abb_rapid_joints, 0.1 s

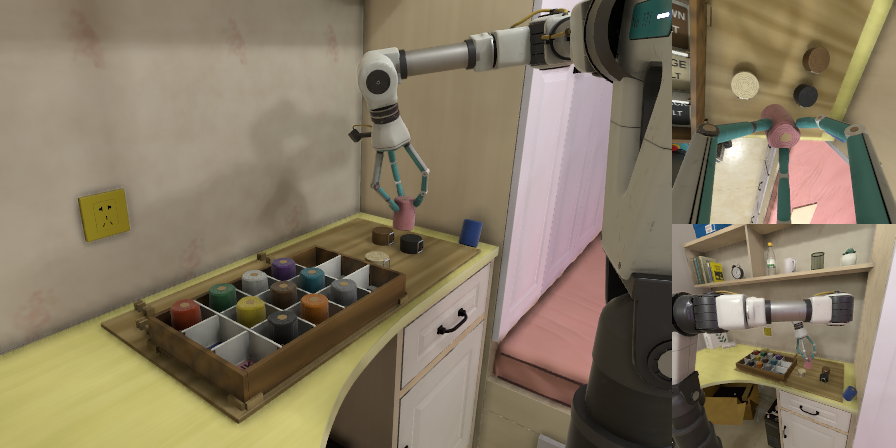R joints 79 88 -87 103 -105 97 -34, 343 -550 168, -19 -26 -94, -62 -71 33, 39, tips 0 -25 199, 23 13 199, -23 13 199. Torso joints 392. Base. Camera 199 515 494, 26 -91 -34, -96 -28 0
MoveAbsJ [78.9,88.5,-86.5,102.8,-104.7,96.5,-34.3], vmax, fine, tool0;
g_MoveTo 38.7;
Set_thumb [0.0,-25.0,199.2];
Set_index [22.9,12.8,199.4];
Set_middle [-22.6,12.9,199.4];
Set_torso [392.1];
Set_base [0.0,0.0,0.0];

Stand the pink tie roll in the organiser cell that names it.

MoveAbsJ [82.0,81.2,-89.5,104.6,-102.0,99.2,-21.5], vmax, fine, tool0;
g_MoveTo 37.2;
Set_thumb [0.0,-25.1,199.4];
Set_index [22.0,12.2,199.3];
Set_middle [-21.7,12.8,199.0];
Set_base [-0.1,0.0,0.0];
